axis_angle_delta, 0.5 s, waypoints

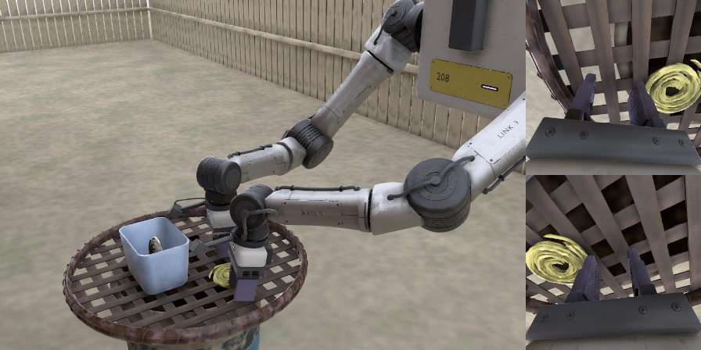R 565 -214 442, 0 0 -100, -26 -97 0, 38. L 604 -47 444, 17 -5 -98, -26 -97 0, 45. Camera 992 780 1052, -44 -82 -38, -88 48 -3

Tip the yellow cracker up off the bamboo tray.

right position: -0.1 -0.1 0.0; rotation: -0.95 -0.23 -0.20 0.2
left position: -0.1 -0.2 0.0
